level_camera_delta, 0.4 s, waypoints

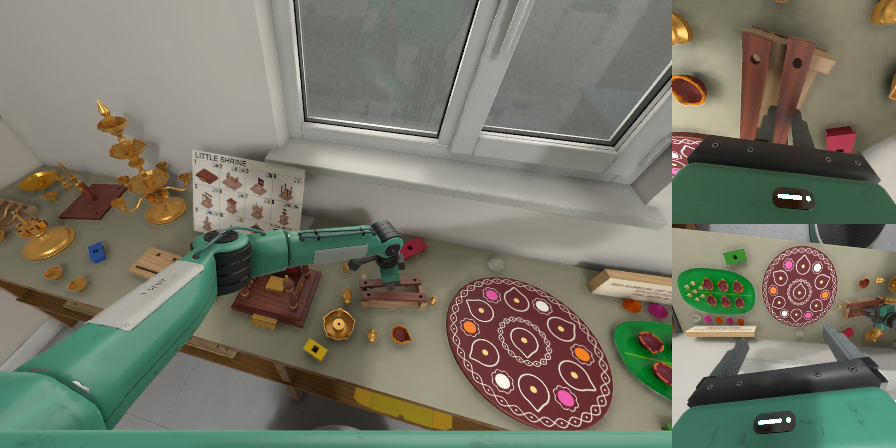R 585 257 258, 0 100 0, -100 0 0, 110. L 160 725 437, 20 98 1, -6 0 100, 23. Base. Head 0 47. Camera 774, 0 73 68, 100 0 0

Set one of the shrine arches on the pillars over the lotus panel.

R500500500 L486422510500502500477 B500500500 E500500
